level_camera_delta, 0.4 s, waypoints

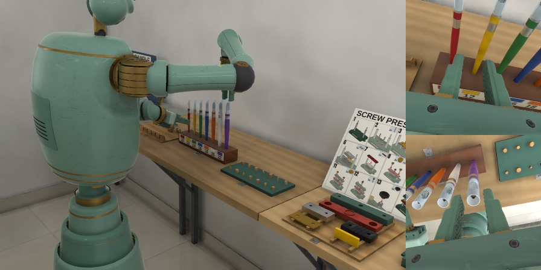R 100 384 1547, 0 100 0, 62 0 -78, 27. L -71 528 1694, 73 37 57, 62 0 -79, 26. Base. Camera 647, 0 33 94, 100 -1 0

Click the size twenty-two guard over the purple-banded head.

R485433519500500500500 L428478559 B500501500
